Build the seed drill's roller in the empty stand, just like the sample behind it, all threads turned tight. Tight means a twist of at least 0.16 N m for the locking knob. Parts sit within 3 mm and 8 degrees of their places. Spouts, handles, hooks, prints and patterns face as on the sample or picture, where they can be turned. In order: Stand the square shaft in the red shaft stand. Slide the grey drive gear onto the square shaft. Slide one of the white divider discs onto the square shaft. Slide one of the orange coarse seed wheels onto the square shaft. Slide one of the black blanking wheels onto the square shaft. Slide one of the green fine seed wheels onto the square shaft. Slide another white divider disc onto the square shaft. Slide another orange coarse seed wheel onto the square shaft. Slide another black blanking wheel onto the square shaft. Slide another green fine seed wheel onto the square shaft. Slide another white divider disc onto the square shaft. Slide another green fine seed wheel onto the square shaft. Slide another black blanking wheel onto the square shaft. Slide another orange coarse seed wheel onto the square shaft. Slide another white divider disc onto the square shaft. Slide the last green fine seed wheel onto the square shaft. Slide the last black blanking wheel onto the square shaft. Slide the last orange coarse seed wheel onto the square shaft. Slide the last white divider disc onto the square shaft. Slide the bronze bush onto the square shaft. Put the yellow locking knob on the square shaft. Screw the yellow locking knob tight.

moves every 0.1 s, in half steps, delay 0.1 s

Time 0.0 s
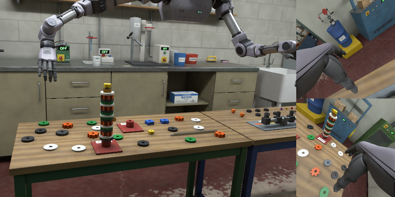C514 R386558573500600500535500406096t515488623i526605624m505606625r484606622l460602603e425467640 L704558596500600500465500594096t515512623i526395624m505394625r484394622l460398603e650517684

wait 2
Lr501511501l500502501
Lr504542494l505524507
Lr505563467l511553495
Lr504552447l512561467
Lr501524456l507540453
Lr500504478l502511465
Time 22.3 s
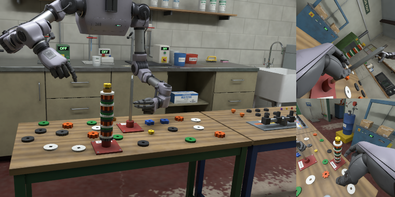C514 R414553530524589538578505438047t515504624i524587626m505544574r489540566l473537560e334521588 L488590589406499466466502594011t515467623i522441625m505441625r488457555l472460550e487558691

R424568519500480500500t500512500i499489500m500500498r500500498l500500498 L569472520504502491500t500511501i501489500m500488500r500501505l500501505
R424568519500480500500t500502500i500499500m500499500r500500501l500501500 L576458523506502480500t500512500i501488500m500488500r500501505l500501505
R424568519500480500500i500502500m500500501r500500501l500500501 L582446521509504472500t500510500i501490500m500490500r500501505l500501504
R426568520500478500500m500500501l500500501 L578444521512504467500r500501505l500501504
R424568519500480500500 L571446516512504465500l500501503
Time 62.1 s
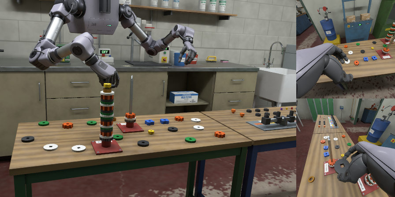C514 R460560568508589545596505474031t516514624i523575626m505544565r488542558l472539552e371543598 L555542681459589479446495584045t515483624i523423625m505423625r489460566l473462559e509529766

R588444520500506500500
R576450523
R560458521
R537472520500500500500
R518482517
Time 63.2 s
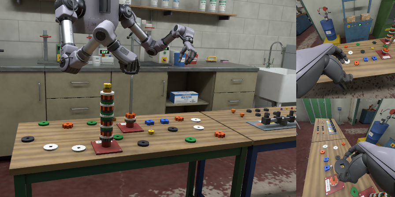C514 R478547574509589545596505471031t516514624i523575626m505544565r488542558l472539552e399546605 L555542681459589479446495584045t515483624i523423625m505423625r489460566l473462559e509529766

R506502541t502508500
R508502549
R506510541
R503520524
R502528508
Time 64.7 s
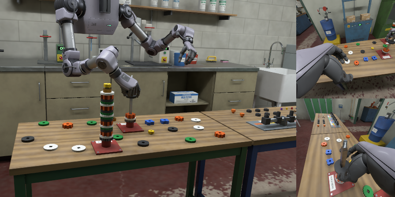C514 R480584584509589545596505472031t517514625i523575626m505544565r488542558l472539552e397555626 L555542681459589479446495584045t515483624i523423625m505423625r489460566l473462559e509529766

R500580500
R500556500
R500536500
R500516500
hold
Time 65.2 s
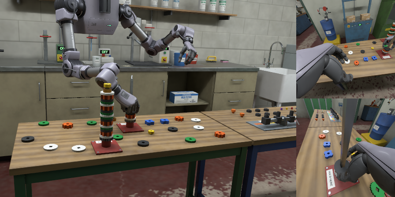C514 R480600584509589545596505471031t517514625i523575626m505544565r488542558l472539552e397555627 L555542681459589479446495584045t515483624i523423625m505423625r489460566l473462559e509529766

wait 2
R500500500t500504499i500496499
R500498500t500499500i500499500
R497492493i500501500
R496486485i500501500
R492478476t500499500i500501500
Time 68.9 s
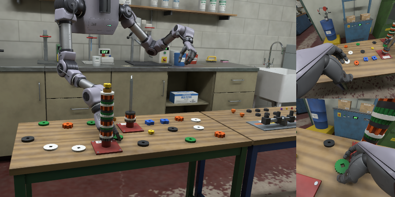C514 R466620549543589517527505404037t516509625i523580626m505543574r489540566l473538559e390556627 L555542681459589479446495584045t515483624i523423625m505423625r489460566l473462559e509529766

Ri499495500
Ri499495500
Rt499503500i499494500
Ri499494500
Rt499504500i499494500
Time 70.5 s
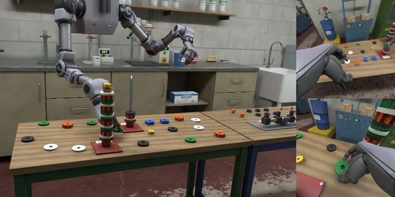C514 R467606552541589519535505406032t514510624i523570626m505544567r489540559l473538554e386556628 L555542681459589479446495584045t515483624i523423625m505423625r489460566l473462559e509529766

R518420531502462501500
R517426526503462499500t502508500m500501498r500501499l500501499
R516426523501460498500
R514432522500462500500
R514432522502460501500
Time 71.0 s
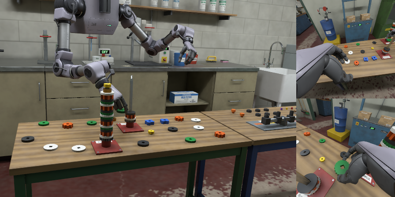C514 R471587560532589531563504422032t515510624i523570626m505544564r488542558l472539553e385555622 L555542681459589479446495584045t515483624i523423625m505423625r489460566l473462559e509529766

R515432520503460499500
R515428520501462498500
R513426521500462500500
R513422523502462501500
R515414524502462501500
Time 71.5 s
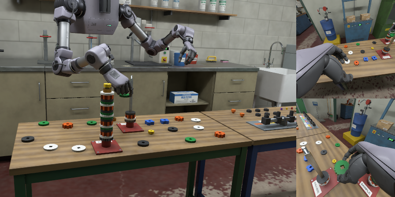C514 R474569566520589540585505447032t515510624i523570626m505545564r488542558l472539552e389551611 L555542681459589479446495584045t515483624i523423625m505423625r489460566l473462559e509529766

R517410528501466498500
R516416530501474498500
R510436528502484501500
R508454524502492501500
R506474516
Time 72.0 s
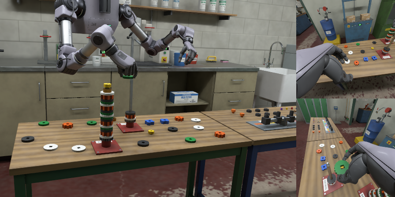C514 R477549573510589544594505467032t515510624i523570626m505545564r488542558l472539552e398547606 L555542681459589479446495584045t515483624i523423625m505423625r489460566l473462559e509529766

R502490508
hold
R500500500
hold
R502500501
R503500509
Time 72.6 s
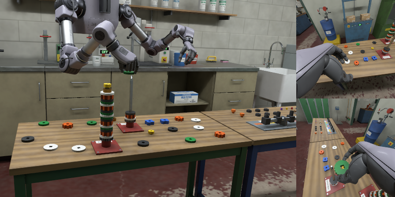C514 R478547574510589544594505468032t515510624i523570626m505545564r488542558l472539552e399547606 L555542681459589479446495584045t515483624i523423625m505423625r489460566l473462559e509529766

R505500521
R511502537500498500500
R516504544
R513510538
R508520524
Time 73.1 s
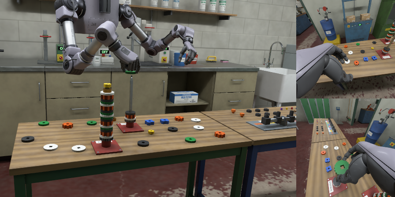C514 R480548582510589544595505468032t515510624i523570626m505545564r488542558l472539552e404550615 L555542681459589479446495584045t515483624i523423625m505423625r489460566l473462559e509529766

R502528508
R501532503
R500536500
R500540500
R500554500
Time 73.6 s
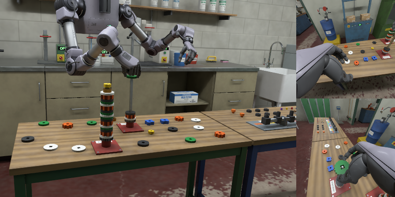C514 R481555584510589544595505469032t515510624i523570626m505545564r488542558l472539552e403552619 L555542681459589479446495584045t515483624i523423625m505423625r489460566l473462559e509529766

R500570500
R502590501
R502604501
R502610501
R500606500
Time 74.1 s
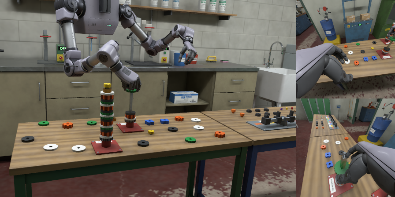C514 R481574584510589545595505469032t515510624i523570626m505545564r488542558l472539552e399554624 L555542681459589479446495584045t515483624i523423625m505423625r489460566l473462559e509529766

R500596500
R499578502
R502554501
R502534501
R501514498
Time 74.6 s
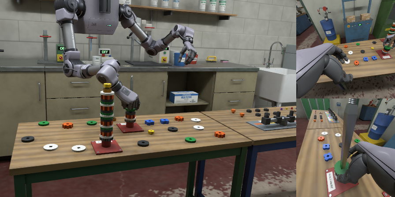C514 R481597584510589545595505469033t515510624i523570626m505545564r488542558l472539552e398555628 L555542681459589479446495584045t515483624i523423625m505423625r489460566l473462559e509529766

hold
hold
hold
R499500502t500506500i499494499
R500498500t500502500i500498500
R497492493t500499500i500501500
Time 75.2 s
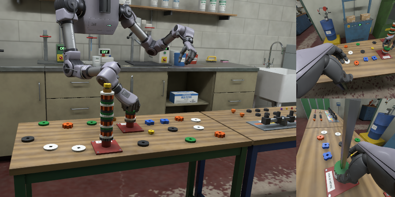C514 R481598584510589544595505468033t515510624i523570626m505545564r488542558l472539552e398555628 L555542681459589479446495584045t515483624i523423625m505423625r489460566l473462559e509529766

R496484485
R492474476t500499500i500501500
R487470469t500499500i500501500
R471478471500502500500t500497500i501507500m500499504r500499503l500499503
R452488475500506500500t500494500i501512500m500500506r500499505l500499504
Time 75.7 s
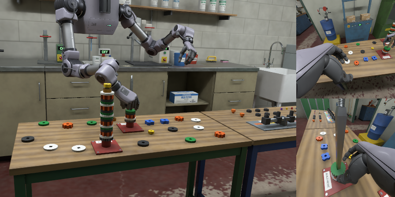C514 R479593579510589544595505468036t515508624i523572626m505545564r488542558l472539553e394554622 L555542681459589479446495584045t515483624i523423625m505423625r489460566l473462559e509529766

R427500475500516500500t500494500i501512500m500500506r500499506l500499505
R411506471500526500500t500497500i501508500m500500506r500499505l500499504
R405512465500534500500t499500500
R409514463501538498500t500502500r500500502
R418516461501540498500t500503500m500500501l500500501
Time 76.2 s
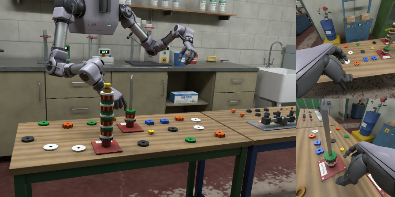C514 R460593571518589541586505450047t515503624i524585626m505544573r489540565l473538559e368552619 L555542681459589479446495584045t515483624i523423625m505423625r489460566l473462559e509529766

R428518461500540500500t500503500m500500501
R439518459500540500500t500503500
R444518455500540500500
R446518451500540500500
R450520452500540500500
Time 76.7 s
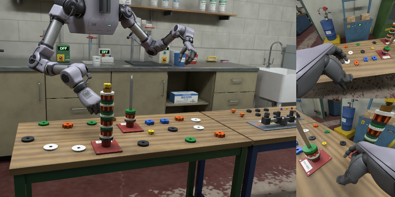C514 R444597561531589534566505425043t515506624i524586626m505544574r489540566l473538559e353548619 L555542681459589479446495584045t515483624i523423625m505423625r489460566l473462559e509529766

R455520448500542500500
R460522444499540502500
R465522440499540502500
R469524435499540502500
R475526430500542500500
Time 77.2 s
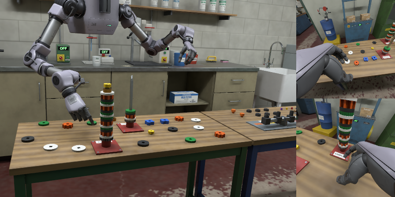C514 R432603545541589519532506406043t515507624i524586626m505544574r489540566l473538559e350546619 L555542681459589479446495584045t515483624i523423625m505423625r489460566l473462559e509529766

R482528423498540499500
R486532413497540501500
R494536409499538502500
R500536413499530502500
R508534428499518502500
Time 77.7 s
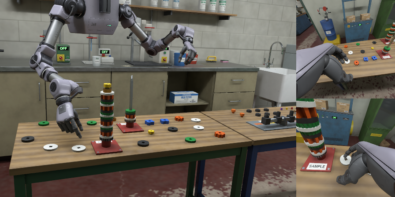C514 R428611524546589504499505400043t515507624i524586626m505544574r489540566l473538559e364549612 L555542681459589479446495584045t515483624i523423625m505423625r489460566l473462559e509529766

R508530452499510502500
R507524476
R503514492
hold
hold
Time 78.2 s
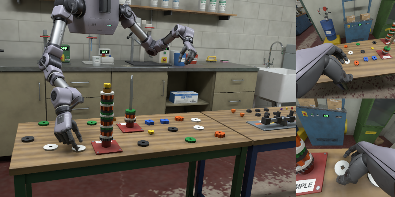C514 R429617515545589501493505400043t515507624i524586626m505544574r489540566l473538559e373549608 L555542681459589479446495584045t515483624i523423625m505423625r489460566l473462559e509529766

R501512498i500499500
R499522497t500503500i500496500
R498520499
R498510499t500503500i500495500
Rt500503500i500495500
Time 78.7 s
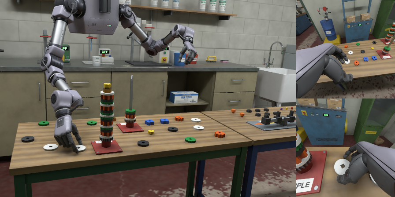C514 R429620514545589501493505400039t516508624i524582626m505544574r489540566l473538559e375549608 L555542681459589479446495584045t515483624i523423625m505423625r489460566l473462559e509529766

Ri499495500
Ri499495500
Rt499504500i499495500
R499504502i499495500
R499506502t500502500i500497499
R499508502t500505500i500495499m500500497r500500498l500500498
Rr500500497
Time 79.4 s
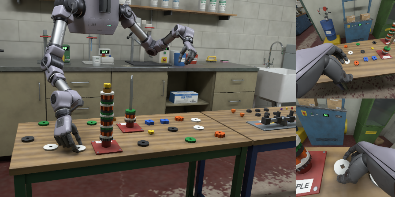C514 R429620514546589501493505400036t516509624i523576626m505544574r489540566l473538559e375549608 L555542681459589479446495584045t515483624i523423625m505423625r489460566l473462559e509529766

Rt499507500m500500497l500500497
R499506504m500500497r500500497
R499498504
R498486506i500495500m500500497r500501497l500501498
R497470512500498500500
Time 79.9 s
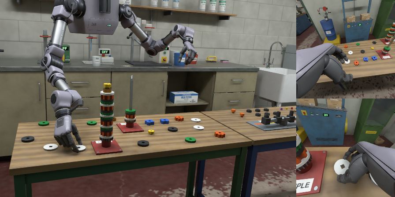C514 R429619515545589501493505400035t514510625i523576626m505544569r489540561l473538556e374549608 L555542681459589479446495584045t515483624i523423625m505423625r489460566l473462559e509529766

R492458523500496500500
R489446545500490500500
R490436565500482500500t502506500m500500499l500500499
R496428574500472500500
R504424577501466498500
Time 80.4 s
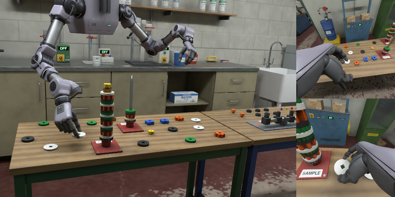C514 R427605527544589506504504400035t515510625i523576626m505544567r488541560l473539554e356547614 L555542681459589479446495584045t515483624i523423625m505423625r489460566l473462559e509529766

R516422576501462498500
R526424573501460498500
R535428562500458500500
R542430555502456501500
R548436547503458499500
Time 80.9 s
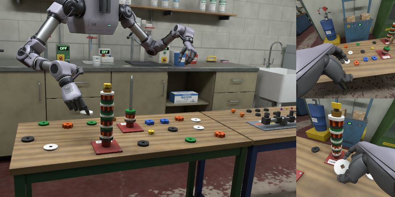C514 R433588544541589519534504406035t515510625i523576626m505544567r488541560l473539554e343540612 L555542681459589479446495584045t515483624i523423625m505423625r489460566l473462559e509529766

R553436543503458499500
R558438539501458498500
R562438537501458498500
R569438534500460500500
R574438533500460500500
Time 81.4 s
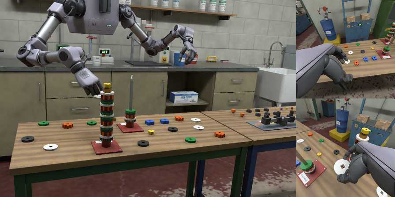C514 R448570556530589534568505427035t515510625i523576626m505544567r488541560l473539554e350540604 L555542681459589479446495584045t515483624i523423625m505423625r489460566l473462559e509529766

R580436535501460498500
R584436537503462499500
R586436541502466501500
R584438547500470500500
R567446547500478500500
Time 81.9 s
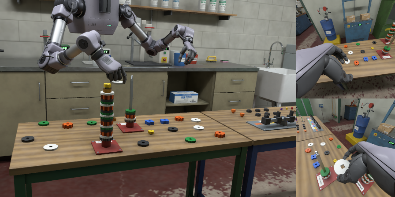C514 R469554566518589542587505451035t515510625i523576626m505544567r488541560l473539554e381547603 L555542681459589479446495584045t515483624i523423625m505423625r489460566l473462559e509529766

R550456548500486500500
R529472536500494500500
R517482526
R505492513
hold
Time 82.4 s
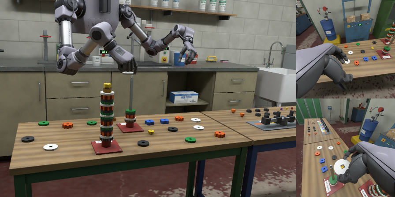C514 R476547574516589542590505457035t515510625i523576626m505544567r488541560l473539554e396549608 L555542681459589479446495584045t515483624i523423625m505423625r489460566l473462559e509529766

hold
hold
R503500507
R507500519
R514502536500504500500
R518504546500506500500
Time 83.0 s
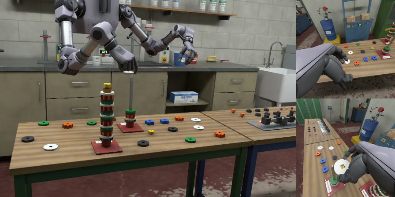C514 R477547577516589543590505457035t515510625i523576626m505544567r488541560l473539554e399550613 L555542681459589479446495584045t515483624i523423625m505423625r489460566l473462559e509529766

R516510537500506500500
R509518523
R503526509
R501530503500502500500
R500534500
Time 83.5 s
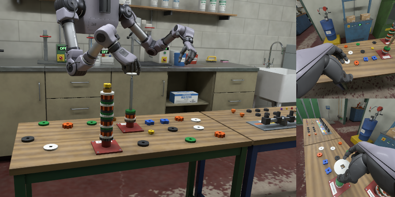C514 R480551584517589542588505454035t515510625i523576626m505544567r488541560l473539554e403553623 L555542681459589479446495584045t515483624i523423625m505423625r489460566l473462559e509529766

R500540500
R502550501
R502564501
R501584503
R499598502
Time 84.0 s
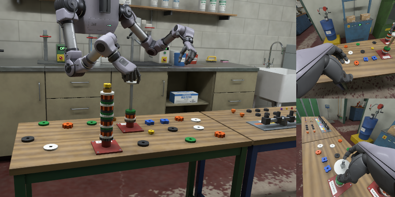C514 R480564584518589542588505453035t515510625i523576626m505544567r488541560l473539554e399555628 L555542681459589479446495584045t515483624i523423625m505423625r489460566l473462559e509529766

R499604502
R500604500
R502592501
R500574500
R500552500
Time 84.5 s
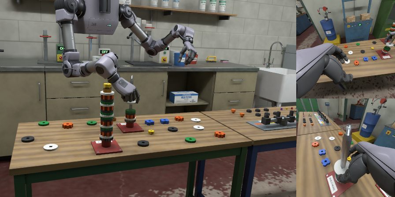C514 R480590584518589542588505453035t515510625i523576626m505544567r488541560l473539554e395556633 L555542681459589479446495584045t515483624i523423625m505423625r489460566l473462559e509529766

R500532500
R500514500
hold
R499502502
hold
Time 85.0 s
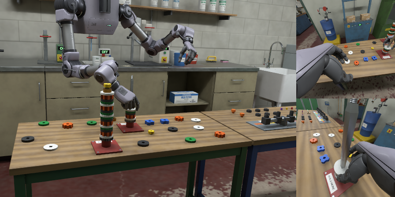C514 R480595584518589542588504453035t516510625i523576626m505544567r488541560l473539554e394556633 L555542681459589479446495584045t515483624i523423625m505423625r489460566l473462559e509529766

Rt500504499i499496499
R500500500t500501500i500499500
R500498500t500499500i500501500
R496492495
R492486487t500499500i500501500
R486474474t500499500i500501500
R477464463t500497500i501505500m500500502r500500502l500500501
